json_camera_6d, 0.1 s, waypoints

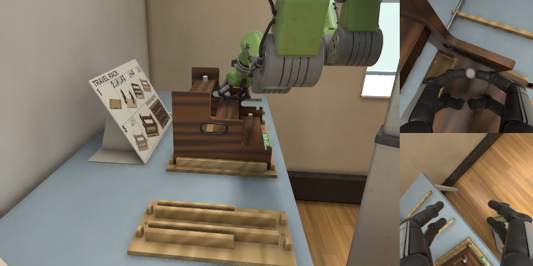R 471 -308 1307, 3 76 64, 66 47 -59, 82, tips 18 -49 146, 18 49 147, -18 49 147, -18 -49 147. L 113 -127 1193, -28 67 68, 94 5 34, 13, tips 18 22 136, 18 -7 142, -18 -11 109, -18 11 108. Base. Camera 458, 0 -93 -38
{"right": {"position": [0.471, -0.308, 1.307], "rotation": [0.755, -0.442, 0.485, 0.655, 0.469, -0.593], "gripper": 0.082, "thumb": [0.018, -0.049, 0.146], "index": [0.018, 0.049, 0.147], "middle": [-0.018, 0.049, 0.147], "ring": [-0.018, -0.049, 0.147]}, "left": {"position": [0.113, -0.127, 1.193], "rotation": [-0.196, -0.739, 0.644, 0.938, 0.050, 0.342], "gripper": 0.013, "thumb": [0.018, 0.022, 0.136], "index": [0.018, -0.007, 0.142], "middle": [-0.018, -0.011, 0.109], "ring": [-0.018, 0.011, 0.108]}, "base": [0.000, 0.000, 0.000]}

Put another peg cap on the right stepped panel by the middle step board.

{"right": {"position": [0.471, -0.308, 1.306], "rotation": [0.755, -0.442, 0.485, 0.655, 0.469, -0.593], "gripper": 0.082, "thumb": [0.018, -0.050, 0.146], "index": [0.018, 0.049, 0.147], "middle": [-0.018, 0.048, 0.147], "ring": [-0.018, -0.050, 0.147]}, "left": {"position": [0.113, -0.127, 1.193], "rotation": [-0.196, -0.739, 0.644, 0.938, 0.050, 0.342], "gripper": 0.012, "thumb": [0.018, 0.016, 0.136], "index": [0.018, -0.012, 0.141], "middle": [-0.018, -0.012, 0.108], "ring": [-0.018, 0.011, 0.109]}, "base": [0.000, 0.001, 0.000]}
